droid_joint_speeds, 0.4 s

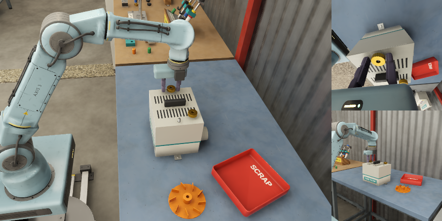R joints -20 29 -13 75 -21 92 71, 598 116 164, 0 0 -100, 100 -1 0, 39. Torso joints 393. Base. Camera 437 -581 715, 13 72 -68, 99 -15 3

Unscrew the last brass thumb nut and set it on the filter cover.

[-0.27, -0.01, -0.50, 0.10, 0.25, -0.03, 1.82, 0.46, 0.000, 0.000, 0.000, 0.000]
